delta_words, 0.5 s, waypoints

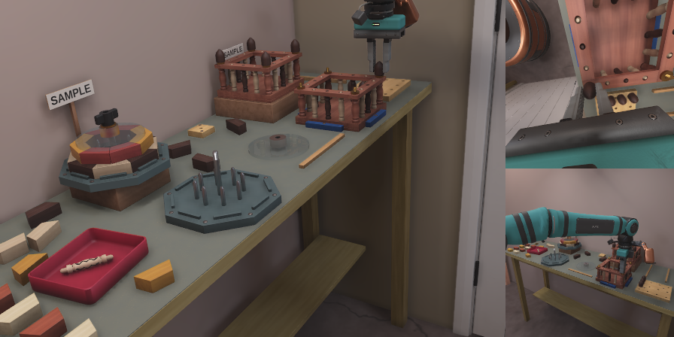R 276 351 1328, 0 100 0, -87 0 50, 22. Camera 1324, -4 41 91, 100 9 0

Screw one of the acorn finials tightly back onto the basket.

R right 0 cw 71 close 22
